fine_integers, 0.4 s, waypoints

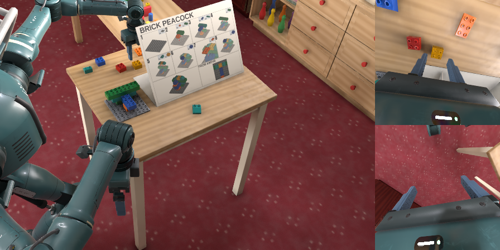R 382 -167 213, 0 0 -100, 0 100 0, 110. L 394 579 62, 0 0 -100, 88 48 0, 49. Base. Camera 462 -736 1077, 8 67 -74, 100 -6 6
38183,-16694,21304,18,31414,9,11000,39443,57939,6241,-16034,-26984,-13,4950,0,0,0

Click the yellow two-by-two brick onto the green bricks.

38185,-16692,21295,19,31414,8,11000,39421,57869,2018,-16029,-26978,-5,4950,19,-5,-4
